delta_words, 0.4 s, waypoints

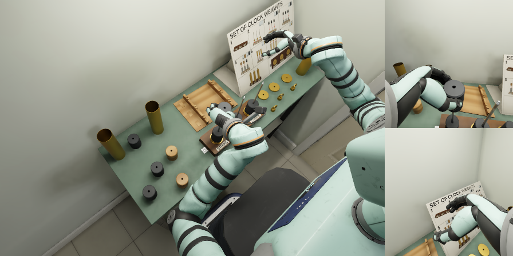R 263 545 595, -74 65 19, 25 0 97, 58, tips 12 4 104, 20 75 106, 5 75 105. L 111 607 374, 28 71 65, 92 0 -40, 38, tips 14 -12 105, 21 -63 105, 6 -63 106. Base. Camera 866, 2 89 46, 100 -2 0

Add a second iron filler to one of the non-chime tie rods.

R right 1 open 1t500499500i500500499m500500500 L right 1 down 68 tipaway 0 close 15t504466489i498518495m499516494 B500500500
